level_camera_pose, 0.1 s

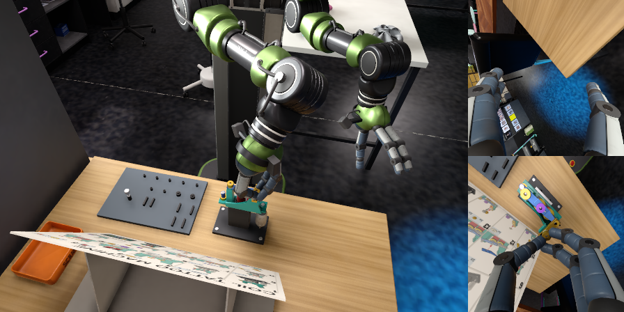R 53 495 377, 4 100 3, 82 -5 57, 0, tips 0 -9 143, 12 13 146, -12 -3 141. L 343 525 480, 20 72 -66, -21 69 69, 126, tips 0 75 145, 12 -74 147, -12 -74 147. Base. Camera 1533, 1 72 69, 100 -1 0
R513624344504600503582495557000t500500500i500500500m500500500 L586631370520572434479569569126t500500500i500500500m500500500 B500500500

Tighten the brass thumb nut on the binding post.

R513624344505600502593495536000t500521488i500478490m500492496
